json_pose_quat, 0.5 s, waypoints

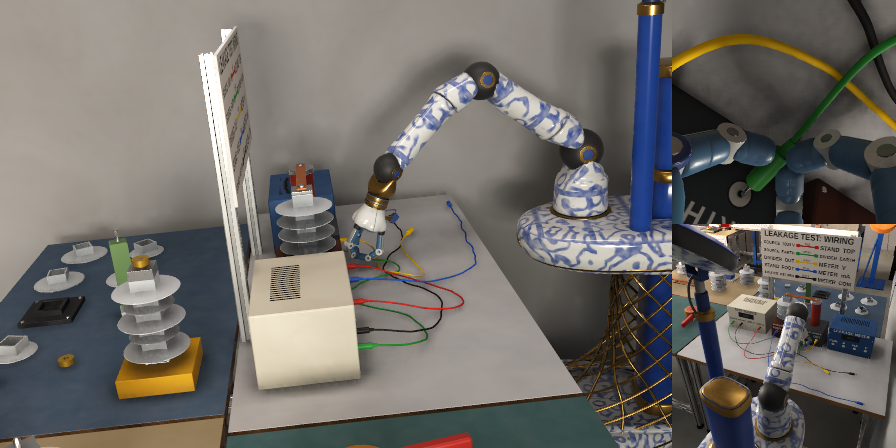R 654 207 29, 39 7 -92, -32 95 -6, 6, tips 0 -15 133, 7 6 132, -5 7 132. Base. Camera 403 2007 787, 15 -93 -34, -99 -13 -9
{"arm": {"position": [0.654, 0.207, 0.029], "rotation": [0.200, -0.164, 0.966, 0.003], "gripper": 0.006, "thumb": [0.000, -0.015, 0.133], "index": [0.007, 0.006, 0.132], "middle": [-0.005, 0.007, 0.132]}, "base": [0.000, 0.000, 0.000]}

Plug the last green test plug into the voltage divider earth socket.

{"arm": {"position": [0.664, 0.210, 0.027], "rotation": [0.206, -0.165, 0.965, 0.000], "gripper": 0.000, "thumb": [0.000, -0.003, 0.125], "index": [-0.006, -0.004, 0.121], "middle": [0.006, -0.004, 0.120]}}
